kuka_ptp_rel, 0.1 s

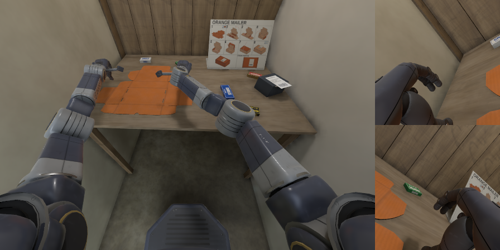R joints -17 83 -72 17 4 -41 72, 829 31 73, 59 -7 -81, 80 -9 59, 66, tips 15 6 125, 24 87 125, 7 88 125, -10 40 66, -21 39 59. L joints 24 82 -52 12 31 -18 20, 845 472 73, 55 21 -81, -76 -29 -59, 57, tips 15 -11 124, 24 -83 126, 6 -83 125, -10 -40 66, -21 -39 60. Torso joints 376. Base. Head 0 50. Camera 112 2 453, 64 0 -77, 0 -100 0

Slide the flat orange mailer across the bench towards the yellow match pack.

R: PTP_REL {A1 0.10, A2 -0.10, A3 0.30, A4 0.23, A5 -0.30, A6 -0.10, A7 -0.03}
R: GRIP(66.7)
L: PTP_REL {A1 0.08, A2 -0.09, A3 -0.14, A4 0.21, A5 -0.16, A6 -0.05, A7 0.30}
L: GRIP(57.4)
